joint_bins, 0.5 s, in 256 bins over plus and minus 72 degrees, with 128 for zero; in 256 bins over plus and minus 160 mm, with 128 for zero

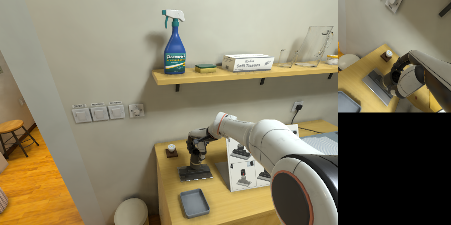R joints -8 12 105 18 38 -55, 651 161 1024, 1 -2 -100, 83 56 0, 51, tips 22 31 177, 34 102 178, 9 104 178, -14 61 79, -31 59 72. Torso joints 505. Base. Camera 31 176 1599, 86 18 -48, 20 -98 0

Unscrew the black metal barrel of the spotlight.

137 145 105 132 178 49 68 128 128 128 128 128 128 128 128 128 128 128 128 128 128 128 128 128 128 128
